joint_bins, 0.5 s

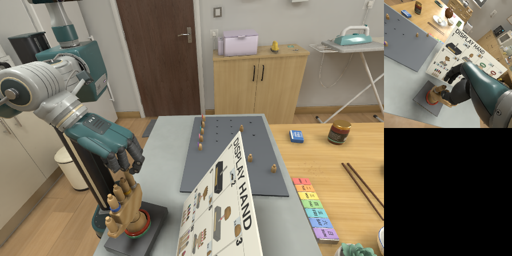R joints 92 116 -75 113 90 -71 12, 337 -516 217, -2 4 -100, 97 -23 -3, 25, tips 15 27 124, 23 67 125, 6 67 125, -10 40 66, -21 39 59. Torso joints 645. Base. Camera 499 -838 513, -1 83 -55, 100 -5 -9

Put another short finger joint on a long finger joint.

111 84 133 144 88 130 202 68 128 128 128 128 128 128 128 128 128 128 128 128 128 128 128 128 128 128 128
